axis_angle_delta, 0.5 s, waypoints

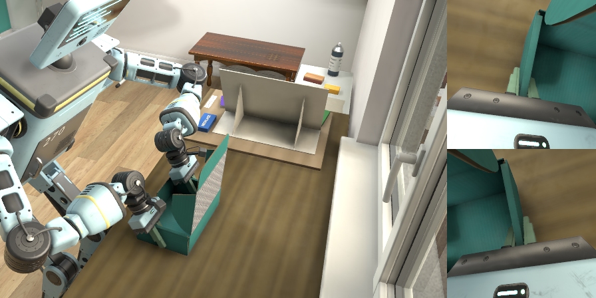R 510 -125 22, 51 0 -86, 0 -100 0, 10. L 511 120 21, 50 0 -87, 0 -100 0, 10. Base. Camera 950 -975 1002, -26 79 -56, 93 35 7

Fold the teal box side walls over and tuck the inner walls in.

right position: 0.1 0.0 -2.3; rotation: 0.05 -0.98 0.17 1.8; gripper: 0.9
left position: 0.0 0.0 -2.4; rotation: 0.10 -0.99 -0.02 1.9; gripper: 1.0
base: 0.0 0.0 0.0
